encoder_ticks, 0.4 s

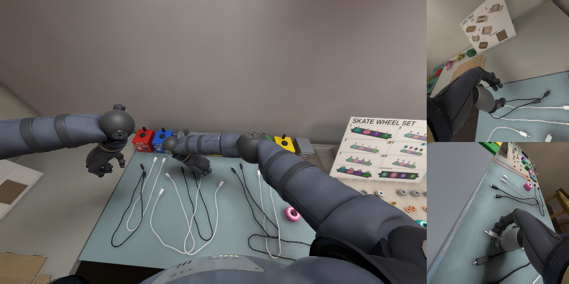R joints 68 -8 -101 57 -107 110 2, 476 2 15, 6 -3 -100, -36 -93 0, 12, tips 15 33 125, 24 59 126, 7 61 125, -10 40 67, -21 39 60. L joints 99 51 -108 122 -100 114 -10, 420 300 204, 5 1 -100, 17 -99 0, 24, tips 15 -27 124, 23 -66 125, 6 -67 125, -10 -40 66, -21 -39 60. Torso joints 733. Base. Head -7 50. Camera 126 -9 640, 64 -8 -77, -12 -99 0
2820,1955,902,2696,825,3295,2071,12,15,33,125,24,59,126,7,61,125,-10,40,67,-21,39,60,3176,2632,823,3435,909,3344,1930,24,15,-27,124,23,-66,125,6,-67,125,-10,-40,66,-21,-39,60,733,0,0,2048,1969,2616

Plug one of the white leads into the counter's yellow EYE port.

2817,1957,903,2715,829,3300,2090,0,15,38,124,24,55,125,7,57,125,-10,40,66,-21,39,59,3177,2632,823,3435,909,3344,1930,25,15,-27,124,24,-67,125,6,-67,125,-10,-40,66,-21,-38,60,733,0,0,2048,1969,2616
